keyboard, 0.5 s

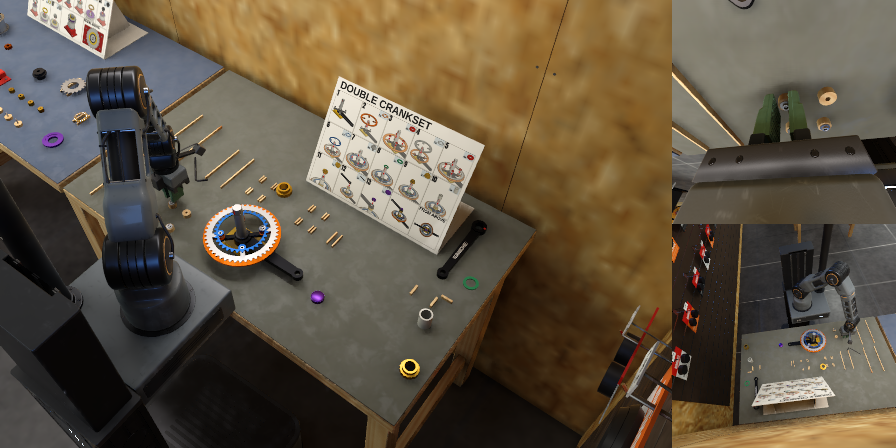R -429 1234 1107, 0 100 0, 79 0 -61, 14. Base. Camera 1273, 0 78 63, 100 0 0

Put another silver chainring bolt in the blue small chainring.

> f11
